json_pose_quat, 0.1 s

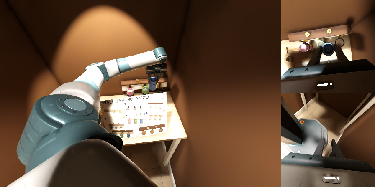R 188 -175 701, 18 56 -81, 98 -17 10, 30. L 636 520 1072, 18 28 -94, 83 -56 -1, 52. Base. Head 48 46. Camera 107 61 1651, 46 52 -72, 75 -66 0
{"right": {"position": [0.188, -0.175, 0.701], "rotation": [0.162, -0.718, -0.623, -0.264], "gripper": 0.030}, "left": {"position": [0.636, 0.520, 1.072], "rotation": [0.082, -0.871, -0.460, -0.149], "gripper": 0.052}, "base": [0.000, 0.000, 0.000], "head": [0.844, 0.802]}

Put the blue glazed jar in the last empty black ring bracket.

{"left": {"position": [0.694, 0.501, 1.049], "rotation": [0.082, -0.871, -0.459, -0.155], "gripper": 0.042}}
